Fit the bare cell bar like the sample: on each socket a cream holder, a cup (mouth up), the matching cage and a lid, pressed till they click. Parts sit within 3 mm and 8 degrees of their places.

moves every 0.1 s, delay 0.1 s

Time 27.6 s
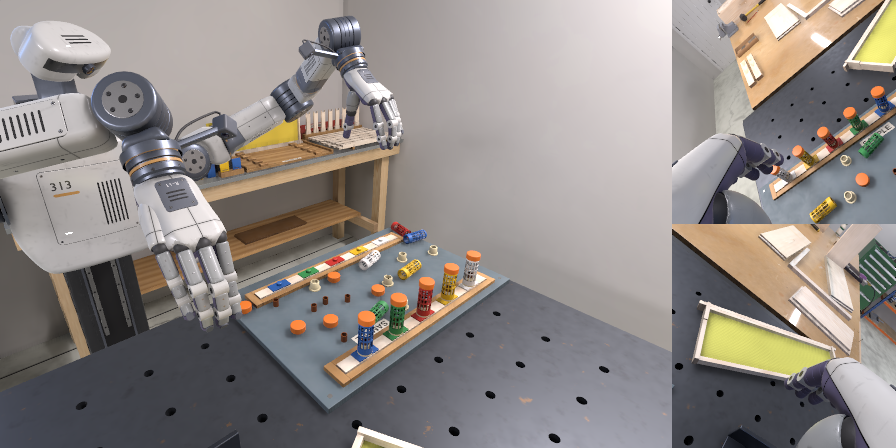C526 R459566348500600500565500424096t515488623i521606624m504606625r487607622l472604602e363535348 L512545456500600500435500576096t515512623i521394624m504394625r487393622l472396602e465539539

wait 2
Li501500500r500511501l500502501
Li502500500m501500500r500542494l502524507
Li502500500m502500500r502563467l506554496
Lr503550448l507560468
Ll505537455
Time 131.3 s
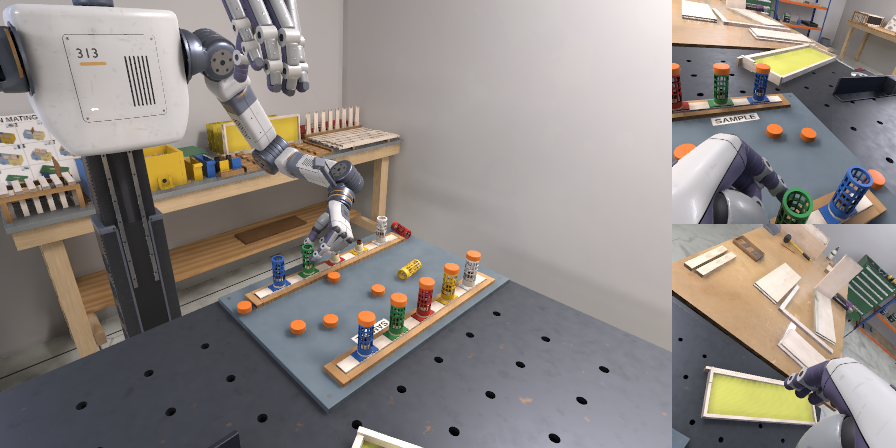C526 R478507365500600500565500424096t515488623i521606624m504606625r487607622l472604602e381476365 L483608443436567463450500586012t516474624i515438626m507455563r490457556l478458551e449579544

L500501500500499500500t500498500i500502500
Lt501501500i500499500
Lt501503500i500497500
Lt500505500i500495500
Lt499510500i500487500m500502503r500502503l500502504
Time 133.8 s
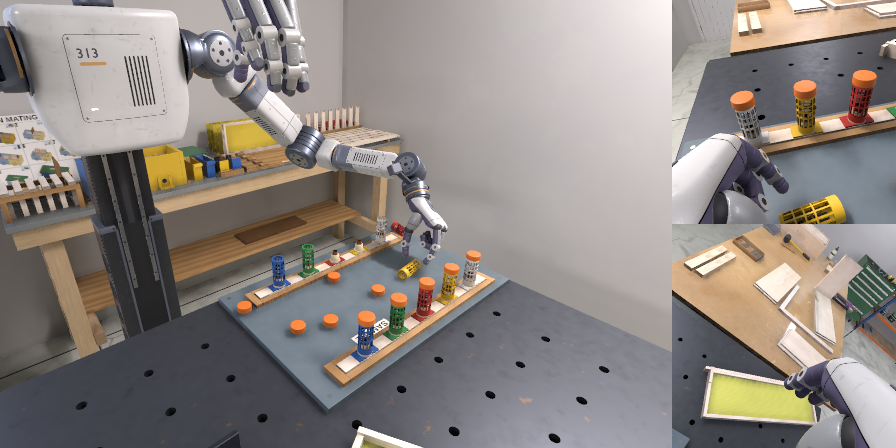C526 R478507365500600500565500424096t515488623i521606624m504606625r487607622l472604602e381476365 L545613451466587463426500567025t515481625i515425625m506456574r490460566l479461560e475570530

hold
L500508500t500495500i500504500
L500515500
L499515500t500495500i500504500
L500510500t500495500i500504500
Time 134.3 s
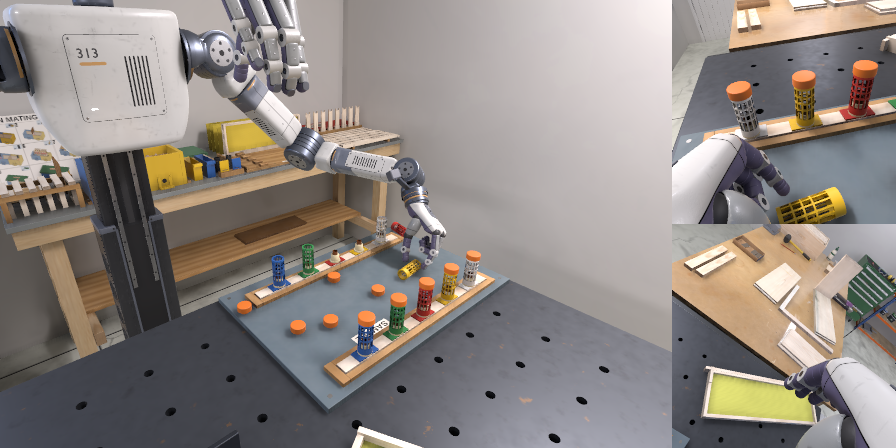C526 R478507365500600500565500424096t515488623i521606624m504606625r487607622l472604602e381476365 L544617451467587463425500567020t515477625i515428625m506456574r490460566l479461560e474571529

Lt500496500i500504500
L500502500t500495500i500504500
Lt500495500i500504500
Lt500495500i500504500
Lt500497499i500503499
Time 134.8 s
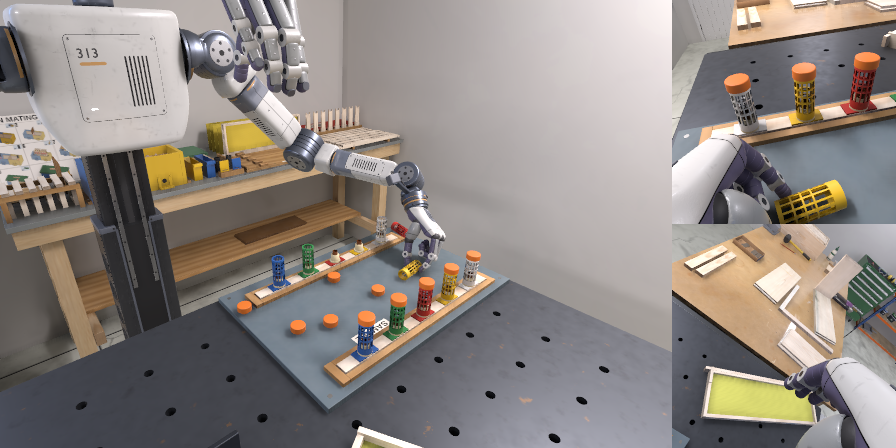C526 R478507365500600500565500424096t515488623i521606624m504606625r487607622l472604602e381476365 L544619451467587463425500567012t515471625i515433626m506456574r490460566l479461560e474572529

L500498500t501491497i501510497m500500498r500500498l500499498
L499490500502500498500t501484495i502516495m500500497r500500497l501500497
L498479500505500495500t501482494i502517495m500500497r500500497l501499497
L495469501512500488500i502517495m500500497r500500497l501499497
L490464501519499483500m500500497r500500497e504486521
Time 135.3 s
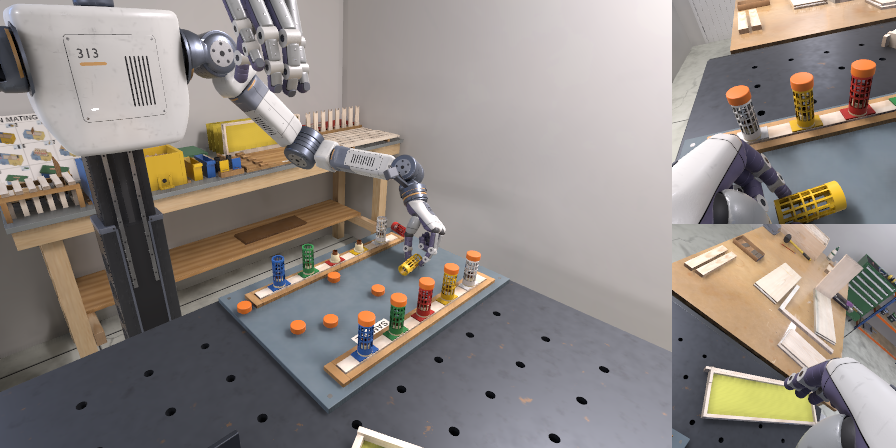C526 R478507365500600500565500424096t515488623i521606624m504606625r487607622l472604602e381476365 L544614451471590467425500567009t515469624i515434625m506456571r490460563l479461557e474570531

L483465503524499479500i503518495m500500497r500500497l500500498e504486519
L478471505526499477500m500500497r500500497l500500498e504489514
L475479508527500475500
L473486509528499475500m500500497r500499497l500499498
L471492510528499475500
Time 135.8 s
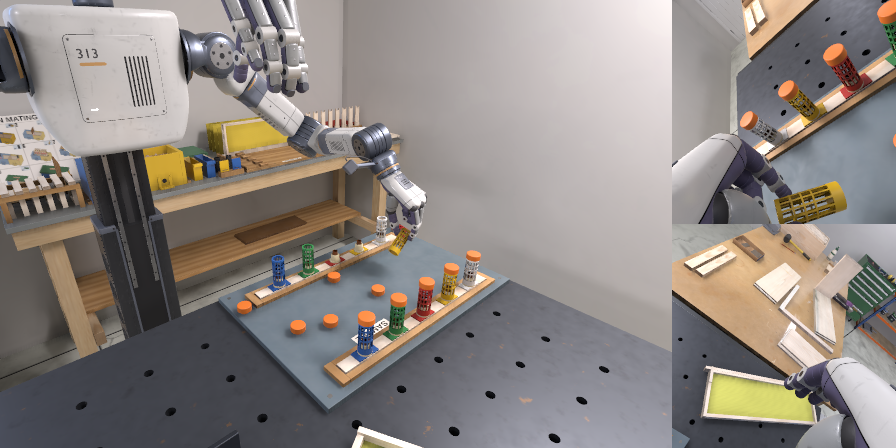C526 R477507365500600500565500424096t515488623i521606624m504606625r487607622l472604602e381476365 L535599456509599510425500566009t515469624i516434625m506456566r490460559l479460554e476564540

L470496511528499476500m500500497l500499498
L468500512528499476500m500499498r500499499
L467502513527499477500
L466502514526499478500
L467503515524499481500r499499499
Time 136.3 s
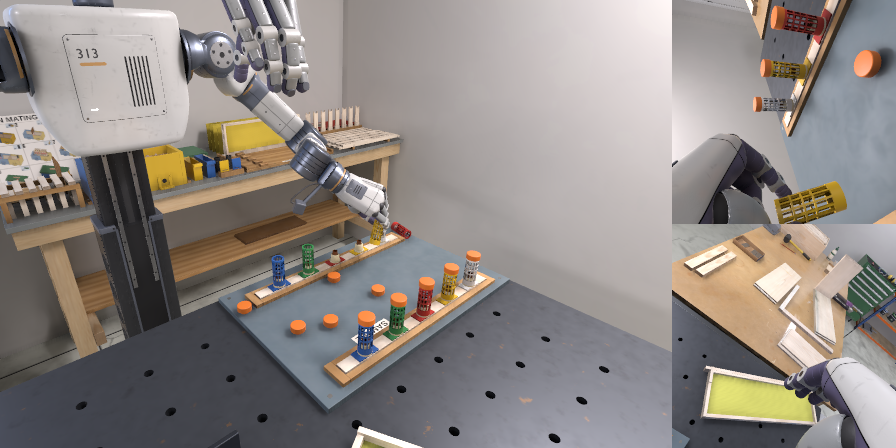C526 R478507365500600500565500424096t515488623i521606624m504606625r487607622l472604602e382476365 L521597463545571553423501564009t515469624i516434625m506455563r490458557l478459551e475567536

L475505512517499486500
L484508508509499492500
L493507504504500497500
hold
hold
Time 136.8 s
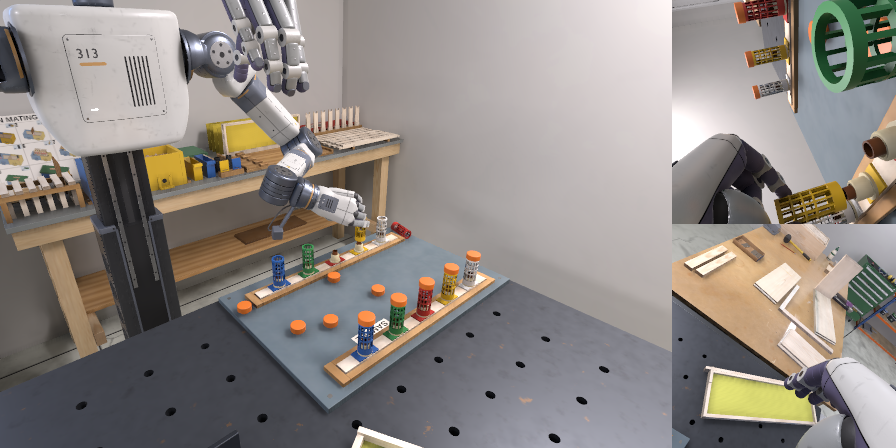C526 R478507365500600500565500424096t515488623i521606624m504606625r487607622l472604602e382476365 L511599468556550567423500564009t515469624i516434625m506455563r490457556l478459551e472571534

hold
hold
L499499500498499500500
L498500501496499501500
hold
L500503501
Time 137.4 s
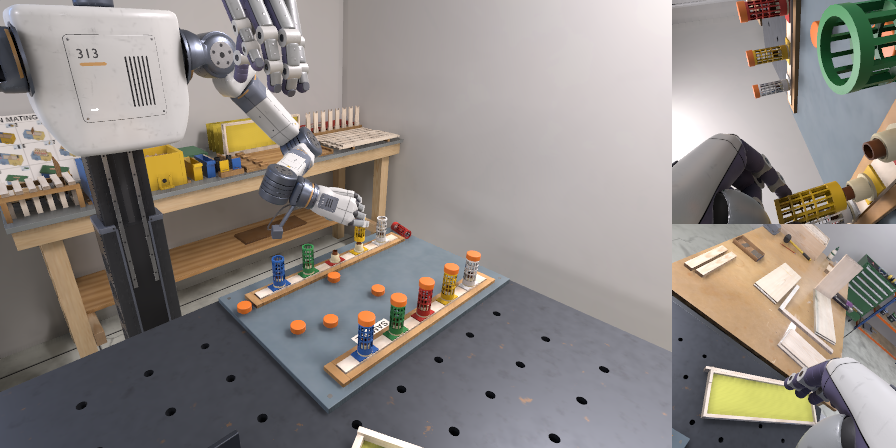C526 R478507365500600500565500424096t515488623i521606624m504606625r487607622l472604602e381476365 L511599468555552566423502563009t515469624i516434625m506455563r490457556l478459551e471571534

L500506500
L500510500
L500511500
L500511500
L500510500499501500500
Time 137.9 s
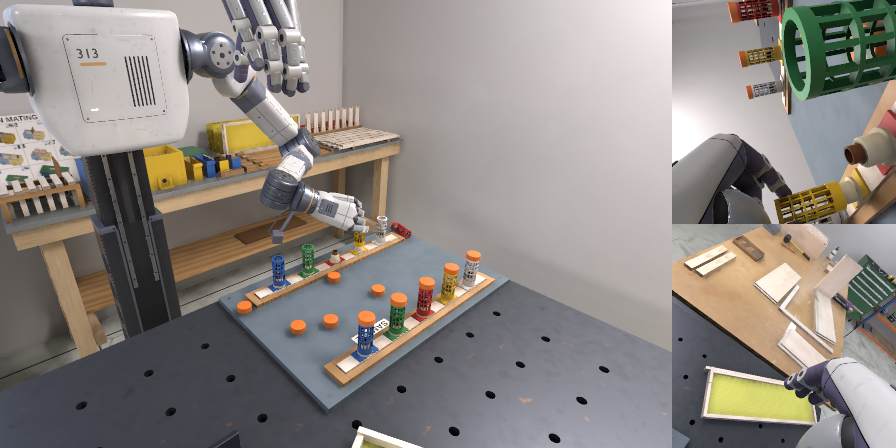C526 R478507365500600500565500424096t515488623i521606624m504606625r487607622l472604602e381476365 L511603468555552565423502563009t515469624i516434625m506455563r490457556l478459551e470572534

L500508500
hold
hold
hold
L500501500500499500500t501492498i501510498
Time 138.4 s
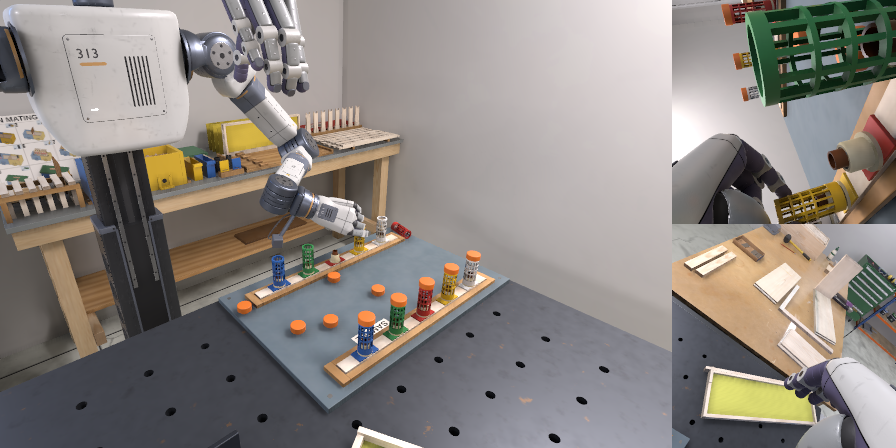C526 R478507365500600500565500424096t515488623i521606624m504606625r487607622l472604602e381476365 L511606468555553565423502564009t515469624i516434625m506455563r490457556l478459551e469572535

Lt499500500i500501500
L500500500500499500500t500502500i500498500
Lt500504500i500496500
Lt501510500i501492500m500501503r500501502l500501502
L500499500i500493500m500501507r500501504l500501504
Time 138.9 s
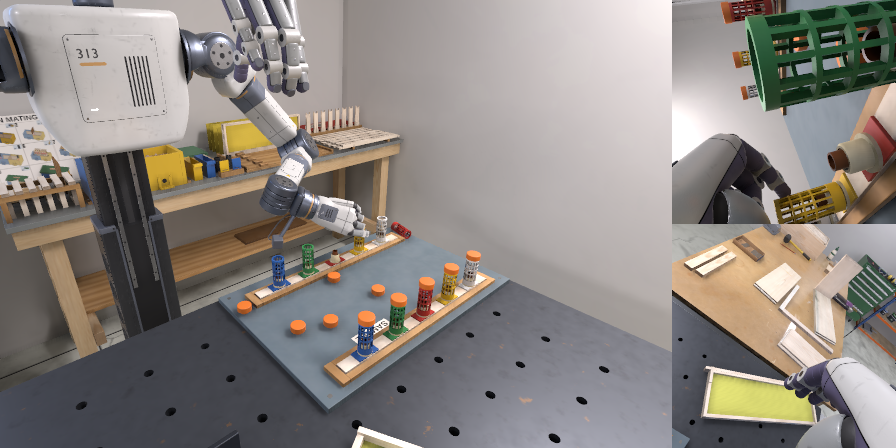C526 R478507365500600500565500424096t515488623i521606624m504606625r487607622l472604602e381476365 L511606468554553565422502563015t514472624i515430626m506455563r490458556l478459551e469573534

L500490500i500496499m500502507l500501503
L502480501500499500500t500503500i499500500m500500506r500501506l501501505
L512479507500493502500m500500504e510493498
L523486515499486504500m500500503r500501505l501501504
L533493521498478507500m500500502r500500502
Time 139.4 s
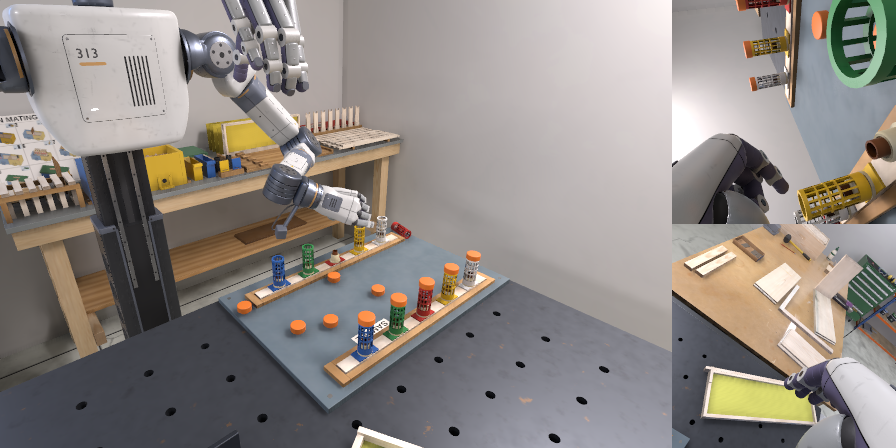C526 R477507365500600500565500424096t515488623i521606624m504606625r487607622l472604602e382476365 L514599470549554568419501558025t515481624i515425626m506457572r490460564l478461558e471571534

L537498524497473509500r500500501
L538498525496469509500r500500501
L537499524495468508500
L536499523493468507500e498512468
L535501524492468507500e492517460
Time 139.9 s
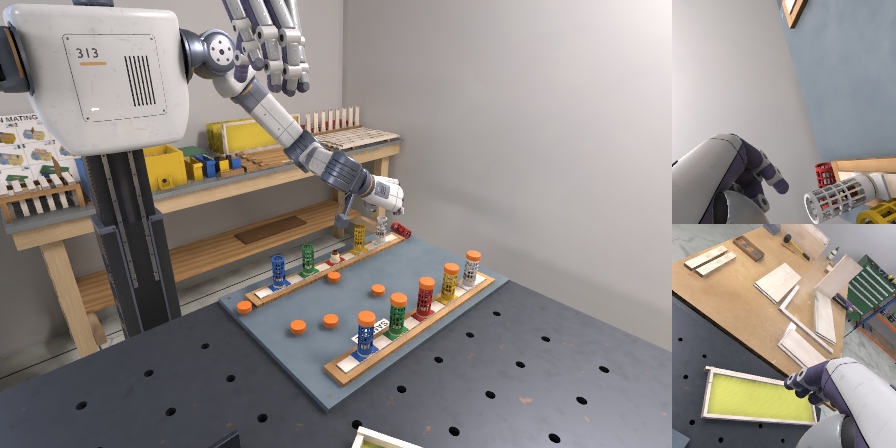C526 R478507365500600500565500424096t515488623i521606624m504606625r487607622l472604602e381476365 L530598483503563577401490511025t515481624i515425626m506457574r490460566l479461560e475572526

L534508526492469507500e498510461
L533514526493470505500
L528522521494473503500
L520527515494478502500
L510526507496488500500
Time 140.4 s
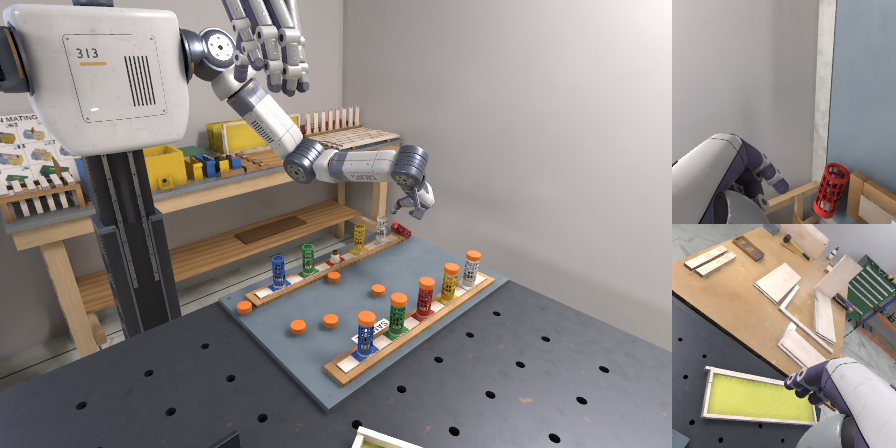C526 R478507365500600500565500424096t515488623i521606624m504606625r487607622l472604602e381476365 L544605495459571557410478462025t515481624i515425626m506457574r490460566l479461560e477574509

L503521503499495499500
L500512500500499499500
L500504500
hold
hold
L501509501t500495500i500507499
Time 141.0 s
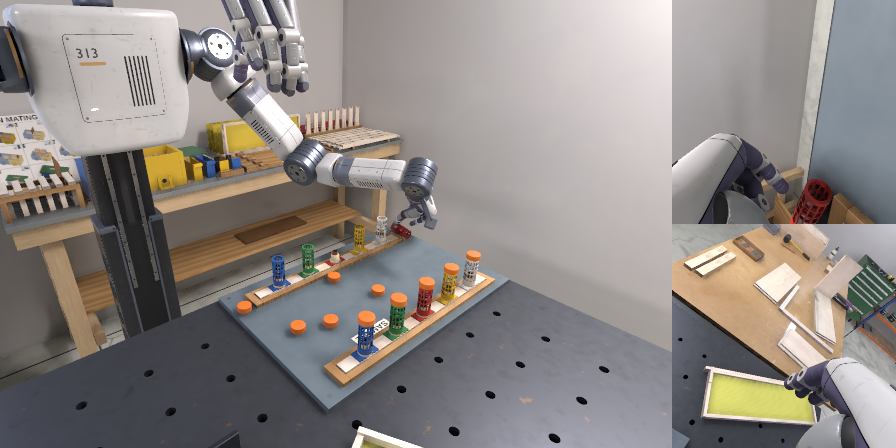C526 R478507365500600500565500424096t515488623i521606624m504606625r487607622l472604602e381476365 L545612496454572552413477456025t515481624i515425626m506457574r490460566l479461560e477574505

L500516501
L500517500499500499500i500506500
L500512499t500496500i500504500
L500507500i500504500
Lt500496500i500505500
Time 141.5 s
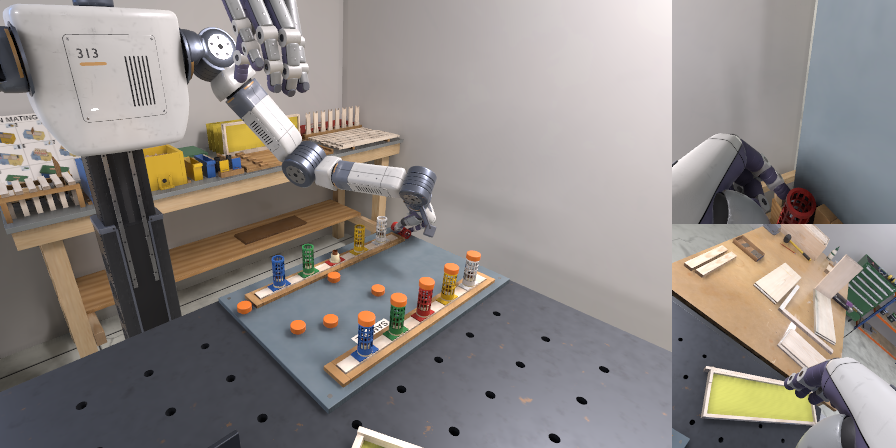C526 R478507365500600500565500424096t515488623i521606624m504606625r487607622l472604602e381476365 L545618496455573551413478456016t515476624i515432625m506457574r490460566l479461560e476575505

Lt500496500i500505500
Lt500499500i501505500
Lt500494499i501506498r500500499
L500498500500501500500t501487497i502512496m500500497r500500497l500500498
L499487500499502499500t502480494i503517494l501500497
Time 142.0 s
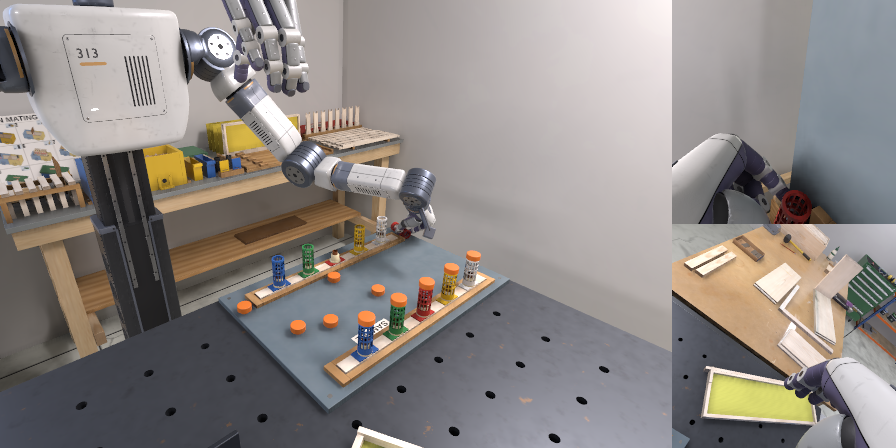C526 R478507365500600500565500424096t515488623i521606624m504606625r487607622l472604602e381476365 L545619496455573551413478456012t515474625i515437626m506457574r490460566l479461560e476575505

L498475499496505498500m500500497r500500497
L495461498490511495500t502481494i503518494m500500497r500500497l501499497
L490453495484517492500i502518494m500500497r500500497
L483452492479522492500m500500497r500500497l500500498
L478458488476525493500m500500497r500499497l500500498
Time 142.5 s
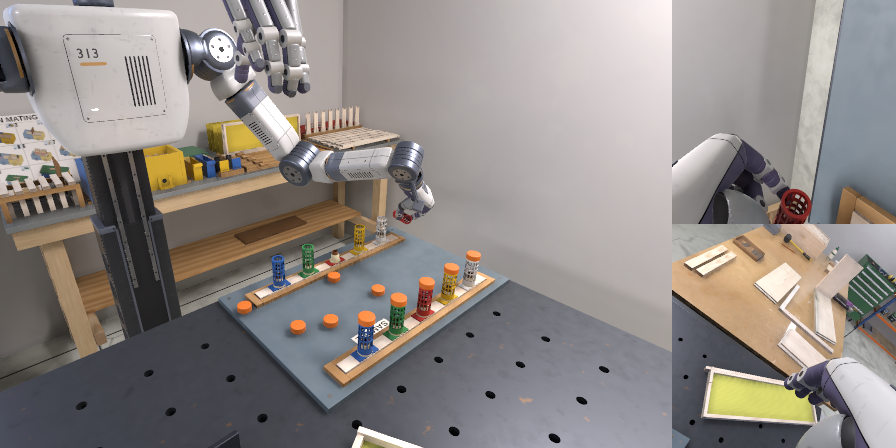C526 R478507365500600500565500424096t515488623i521606624m504606625r487607622l472604602e382476365 L544605494469582547406480472010t515472624i517437625m506456569r490460561l479460555e472577514

L474466484475526496500
L472474481474526498500m500500497r500499497l500499498
L472482480474526501500
L472488480475526504500
L472493480476526507500m500499498r500499499l500499499
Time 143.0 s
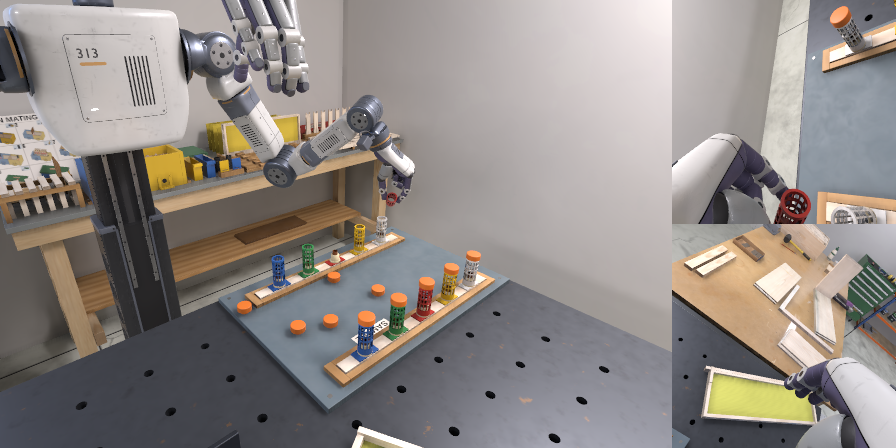C526 R478507365500600500565500424096t515488623i521606624m504606625r487607622l472604602e381476365 L532589485490598516404487524010t515471624i516437625m507456565r490459557l478460552e458583525

L473496479476526509500
L474499478477527512500
L474501476478527514500e499500502
L474502475480527516500e507493515
L472503475482527518500e513490517
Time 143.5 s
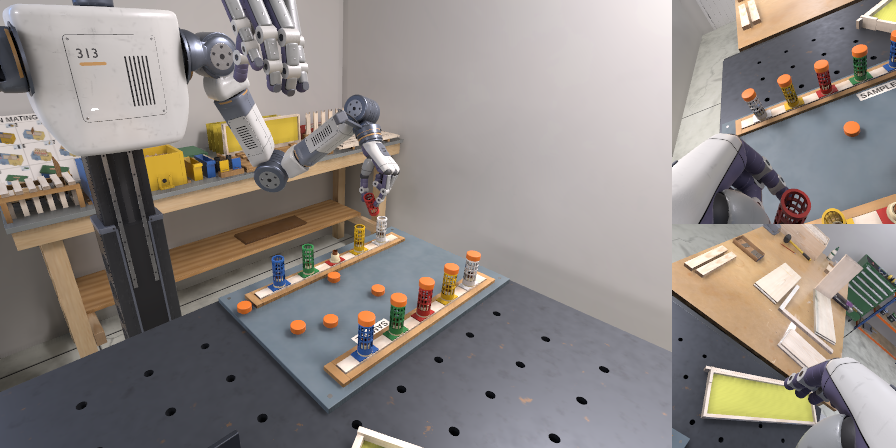C526 R477507365500600500565500424096t515488623i521606624m504606625r487607622l472604602e381476365 L517587472474595483428492569010t515471624i516437625m507455563r490458556l478459551e452585524

L471507474484528520500e516490512
L471512472486527520500e517491504
L475521474489523519500e516493499
L481529480493519517500e512497490
L489529489496513511500
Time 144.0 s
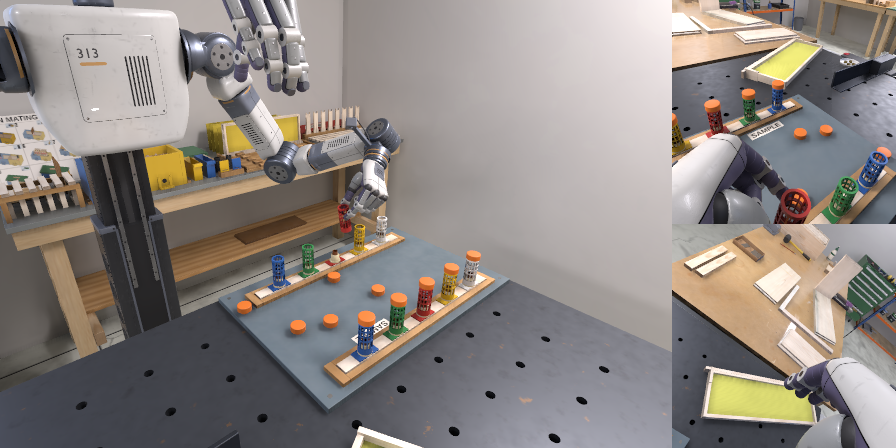C526 R478507365500600500565500424096t515488623i521606624m504606625r487607622l472604602e381476365 L502591459437575481469499595010t515471624i516437625m507455563r490458556l478459551e459581529

L496524495498507506500
L499514499
hold
hold
L500500500500500500500
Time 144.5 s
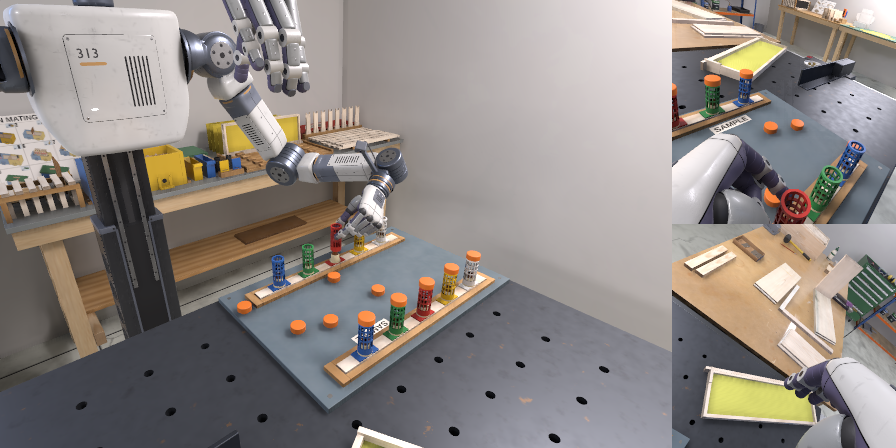C526 R478507365500600500565500424096t515488623i521606624m504606625r487607622l472604602e382476365 L499600456427567486482500598010t515471624i516437625m507455563r490458556l478459551e461581525

hold
hold
L499502500
L498504500499500500500
L498507500
L500510500
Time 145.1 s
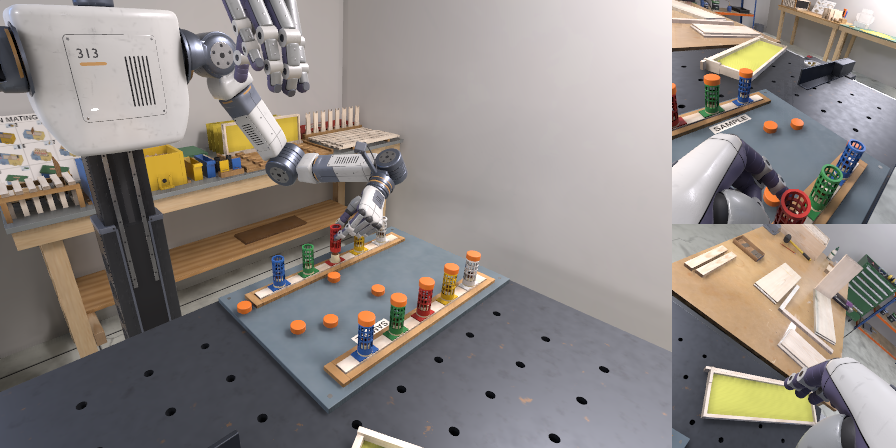C526 R478507365500600500565500424096t515488623i521606624m504606625r487607622l472604602e381476365 L498601456427567486482501598010t515471624i516437625m507455563r490458556l478459551e461581525

L500512499
L500512499
L500509500
L500507501
L500504500
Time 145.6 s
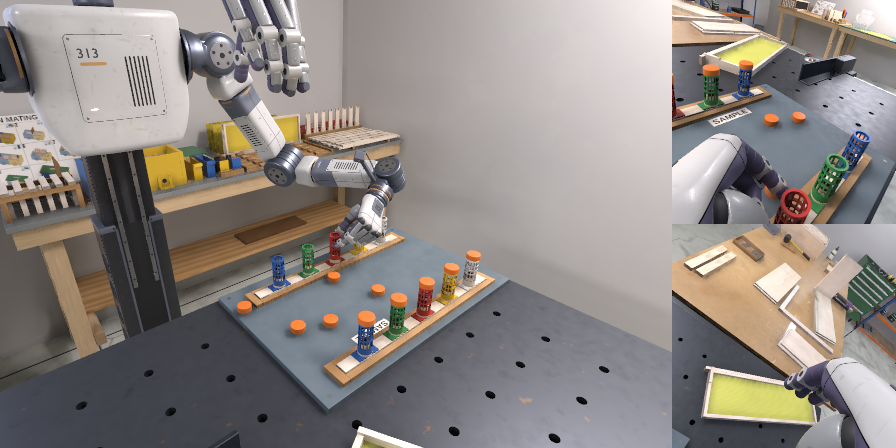C526 R478507365500600500565500424096t515488623i521606624m504606625r487607622l472604602e381476365 L498606456427566486482501598010t515471624i516437625m507455563r490458556l478459551e460582525

hold
hold
hold
Lt501491498i501510497
L500501500500501500500t499500500i500501500
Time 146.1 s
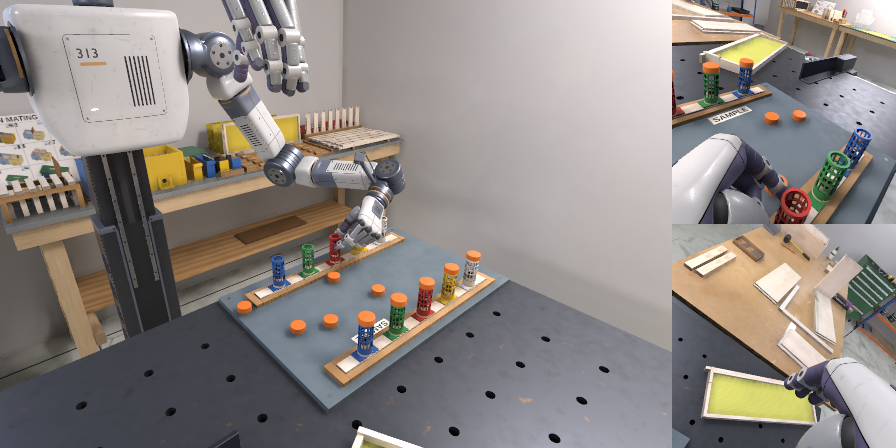C526 R478507365500600500565500424096t515488623i521606624m504606625r487607622l472604602e381476365 L498607456427567486482501598010t516471624i516437625m507455563r490458556l478459551e460582525

Lt500502500i500498500
Lt500504500i500496500
Lt500510500i500488500m500500502r500501502l500500501
L500498500t499522500i500477500m500501506l500501504
L500489500t499520500i500478500r500501506l500501503
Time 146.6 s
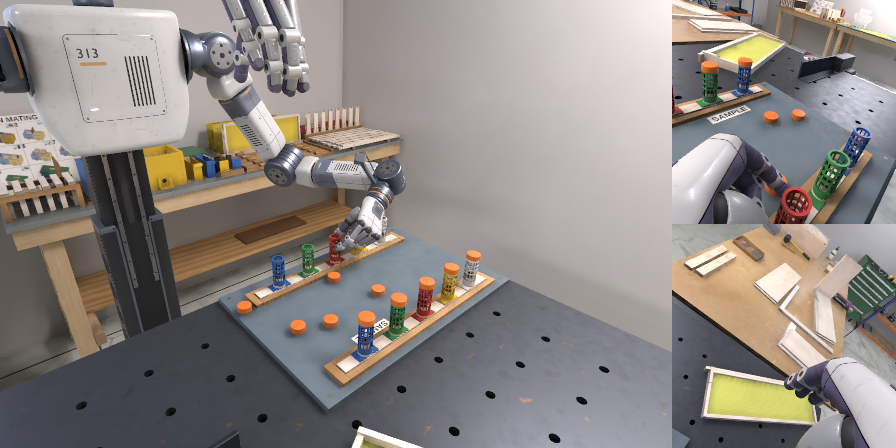C526 R478507365500600500565500424096t515488623i521606624m504606625r487607622l472604602e381476365 L498608456427567486483501598023t516480624i515427626m507456564r490459557l478459552e460582525

L501479502500501499500i500487500m500500506r500501504l501502505
L507474508501503494500m500500506l501500503e514488515
L514475515502506489500t500501500r500500502l500500503e521481521
L523483525502510482500r500500502l500500502
L528492531501514477500r500500502
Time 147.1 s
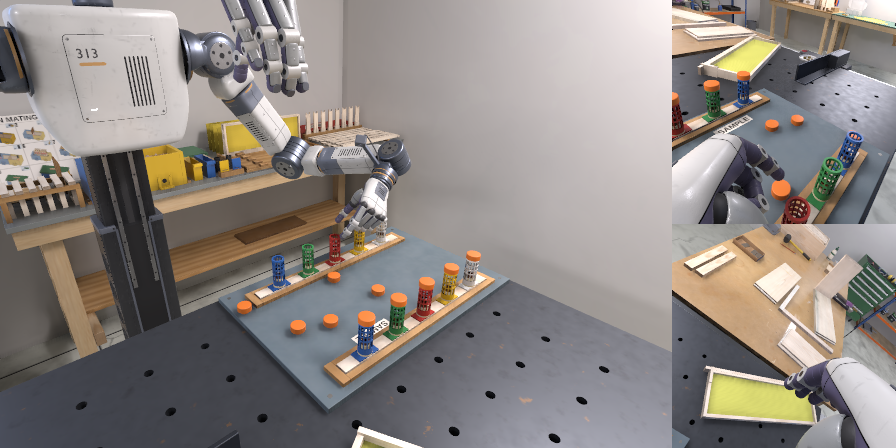C526 R477507365500600500565500424096t515488623i521606624m504606625r487607622l472604602e381476365 L502597460434574492489501599049t515497624i515410626m507456573r490460563l478460558e465578530

L529497534500516474500m500500501r500500502
L529499534499517472500r500500502l501500501
L528501534497517472500
L527503534496516473500
L524511530495514476500
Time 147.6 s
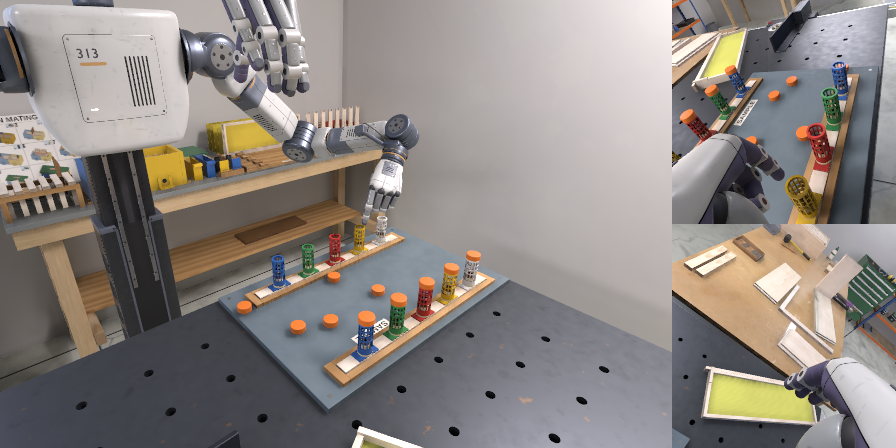C526 R478507365500600500565500424096t515488623i521606624m504606625r487607622l472604602e381476365 L518597478475597504518501598049t515497624i515410626m507456574r490460566l479461559e471568540

L519518524495511481500
L511523515497508488500
L505521506498504493500
L502516501
L500510500500501499500
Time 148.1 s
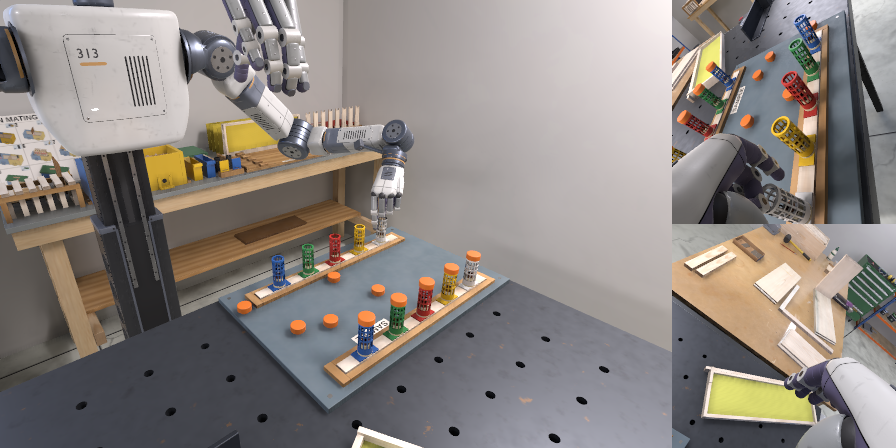C526 R478507365500600500565500424096t515488623i521606624m504606625r487607622l472604602e381476365 L526607487500600500532500595049t515497624i515410626m507456574r490460566l479460560e467568546

L500509500
L500513501
L500517502
L500521503
L501523504m499501501
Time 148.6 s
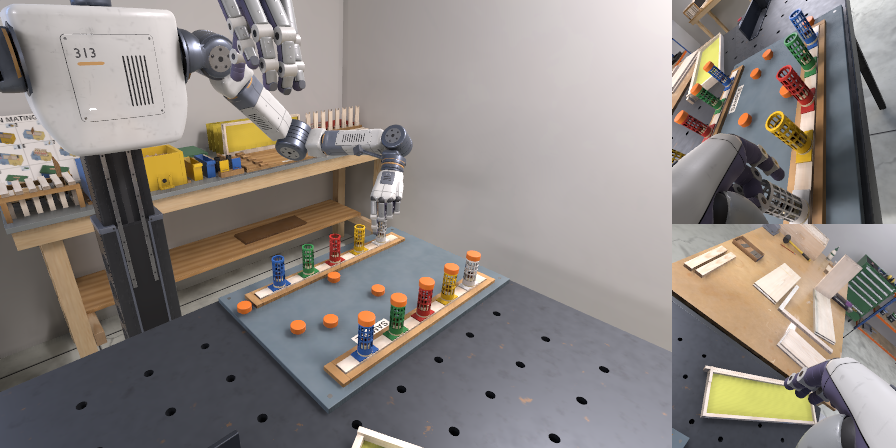C526 R476507365500600500565500424096t515488623i521606624m504606625r487607622l472604602e381476365 L526609487502600498533502594049t515497624i515410626m507456573r490460566l479460560e466569545

hold
L500516504
L500508503
L499500502m500501502
L498491501
